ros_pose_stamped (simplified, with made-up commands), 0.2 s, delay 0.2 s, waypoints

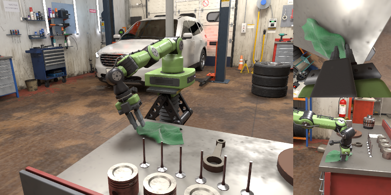R 81 -541 34, 40 11 -91, -88 -24 -42, 23. Camera 518 -1287 410, -45 85 -29, 89 46 -3
pose: {position: {x: 0.0808, y: -0.5412, z: 0.0341}, orientation: {x: -0.777, y: 0.592, z: -0.132, w: 0.169}}
gripper: {position: 0.0230}

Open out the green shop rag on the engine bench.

pose: {position: {x: 0.0723, y: -0.5444, z: 0.0744}, orientation: {x: -0.838, y: 0.541, z: -0.050, w: 0.059}}
gripper: {position: 0.0250}
